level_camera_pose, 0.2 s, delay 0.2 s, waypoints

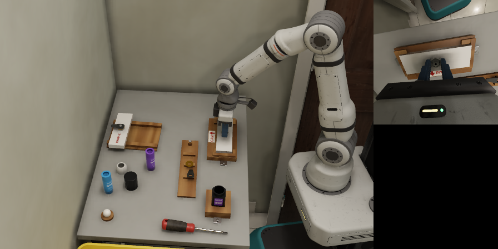R 139 1209 1259, 0 100 0, -15 0 -99, 23. Camera 1262, 0 68 73, 100 0 0
R535802565500600500485500401023

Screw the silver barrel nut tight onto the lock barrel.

R535802565500600500484500401032
